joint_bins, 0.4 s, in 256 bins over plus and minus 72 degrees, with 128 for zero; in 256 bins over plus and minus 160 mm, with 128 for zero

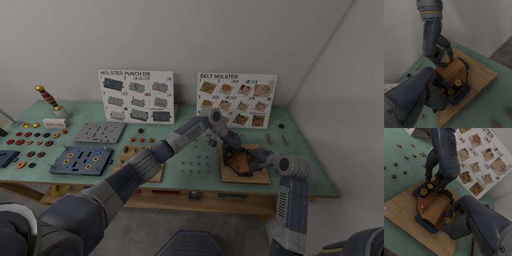R joints 76 4 -61 115 17 -82 -19, 431 -257 46, 0 0 -100, 99 13 0, 6, tips 17 33 123, 15 63 124, 7 45 63, -10 43 56, -22 42 51. L joints -13 56 -44 48 67 -74 -60, 488 -156 48, 0 0 -100, 19 98 0, 5, tips 14 -34 123, 15 -63 125, 6 -45 63, -10 -43 56, -22 -42 51. Torso joints 601. Base. Head 3 48. Camera 113 3 640, 67 4 -74, 5 -100 0

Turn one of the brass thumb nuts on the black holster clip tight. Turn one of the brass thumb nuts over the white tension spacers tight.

128 144 131 119 159 122 101 16 128 128 128 128 128 128 128 128 128 128 128 128 128 128 128 135 110 120 166 73 143 225 39 129 133 129 128 124 128 128 129 135 128 130 134 128 130 133 128 128 128 128 128 128
